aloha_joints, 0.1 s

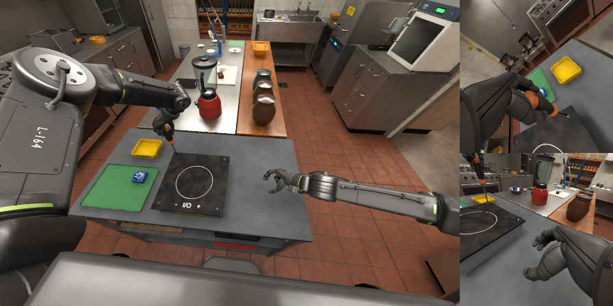R joints 68 63 -106 122 27 -24 88, 419 -116 173, -13 51 -85, 97 25 1, 44, tips 12 11 104, 20 67 105, 5 68 105, -8 34 55, -18 33 50. L joints 108 26 -142 73 94 -81 137, 581 326 254, 0 0 -100, 12 -99 0, 26, tips 12 -18 105, 20 -56 105, 5 -57 106, -9 -36 47, -18 -35 43. Torso joints 917. Base. Head 6 52. Camera 130 7 721, 62 6 -78, 10 -99 0
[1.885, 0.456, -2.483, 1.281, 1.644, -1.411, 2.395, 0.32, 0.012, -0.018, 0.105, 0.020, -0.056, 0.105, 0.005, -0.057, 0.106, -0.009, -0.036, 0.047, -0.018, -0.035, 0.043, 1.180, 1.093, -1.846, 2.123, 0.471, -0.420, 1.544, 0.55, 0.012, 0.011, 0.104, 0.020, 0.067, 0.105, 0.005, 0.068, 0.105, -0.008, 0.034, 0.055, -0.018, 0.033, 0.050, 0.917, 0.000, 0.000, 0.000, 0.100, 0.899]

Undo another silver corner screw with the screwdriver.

[1.949, 0.515, -2.506, 1.431, 1.507, -1.307, 2.286, 0.13, 0.015, -0.039, 0.099, 0.019, -0.046, 0.103, 0.005, -0.048, 0.103, -0.009, -0.035, 0.047, -0.018, -0.035, 0.043, 1.178, 1.095, -1.844, 2.127, 0.467, -0.422, 1.546, 0.55, 0.012, 0.011, 0.104, 0.020, 0.068, 0.105, 0.005, 0.067, 0.105, -0.008, 0.034, 0.055, -0.018, 0.033, 0.050, 0.918, 0.000, 0.000, 0.000, 0.100, 0.899]
